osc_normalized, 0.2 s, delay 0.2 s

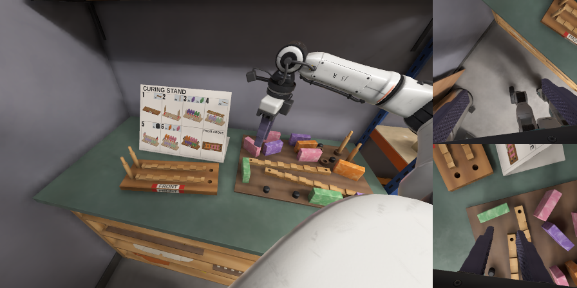R 406 -433 183, 10 3 -99, 33 -94 0, 40. L 480 216 404, 0 0 -100, 0 -100 0, 128. Base. Head -36 40. Camera 139 -50 531, 62 -45 -64, -59 -81 0

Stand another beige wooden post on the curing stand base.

[-0.154, -0.262, -0.016, -0.004, 0.010, -0.003, 0.38, 0.000, 0.000, 0.000, 0.000, 0.000, 0.000, -1.00, 0.000, 0.000, 0.000, 0.000, 0.000]
